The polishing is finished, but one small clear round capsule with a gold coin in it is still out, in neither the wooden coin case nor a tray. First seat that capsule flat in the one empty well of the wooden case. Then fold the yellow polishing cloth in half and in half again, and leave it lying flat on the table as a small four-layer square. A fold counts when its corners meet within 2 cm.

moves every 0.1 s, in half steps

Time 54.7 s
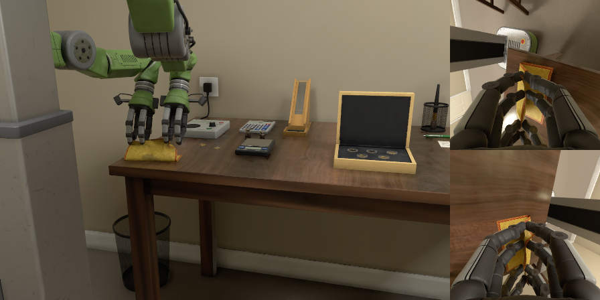C516 R461575547491587451488450414000t518496647i518507647m482506647r482492648e468503502 L434576551490586451508550586000t518503646i518492648m482494647r482508648e404508514

hold
hold
hold
hold
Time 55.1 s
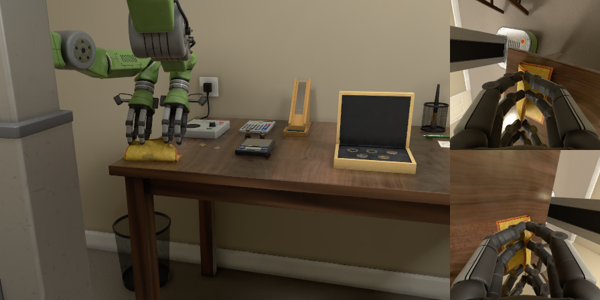C516 R461575547491587451488450414000t518496647i518507647m482506647r482492648e468503502 L434576551490587451508550586000t518503646i518492648m482494647r482508648e404508514

hold
hold
hold
hold
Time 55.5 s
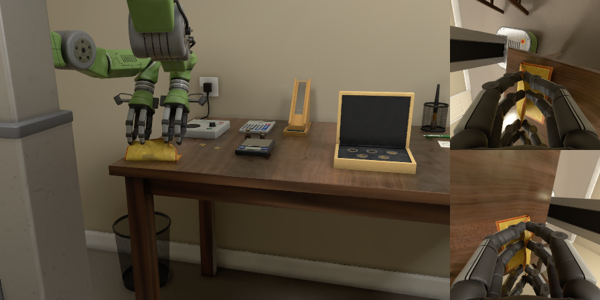C516 R461575547491587451488450414000t518496647i518507647m482506647r482492648e468503502 L434576551490586451508550586000t518503646i518492648m482494647r482508648e404508514

hold
hold
hold
hold
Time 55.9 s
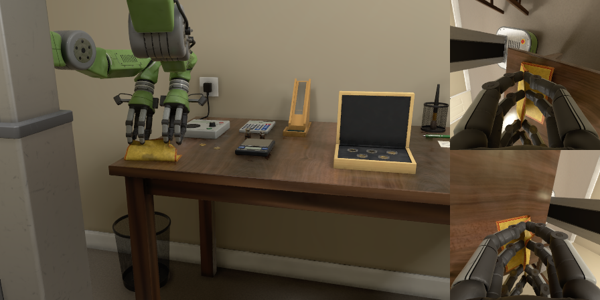C516 R461575547491587451488450414000t518496647i518507647m482506647r482492648e468503502 L434576551490586451508550586000t518503646i518492648m482494647r482508648e404508514

hold
hold
hold
hold
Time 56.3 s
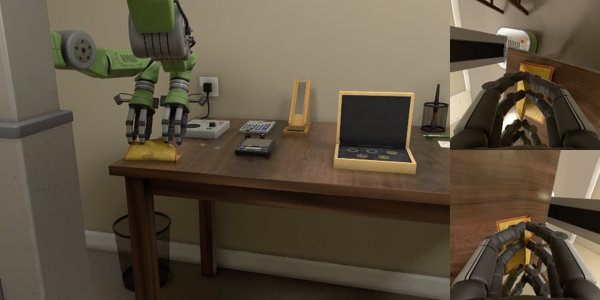C516 R461575547491587451488450414000t518496647i518507647m482506647r482492648e468503502 L434576551490587451508550586000t518503646i518492648m482494647r482508648e404508514

hold
hold
hold
hold
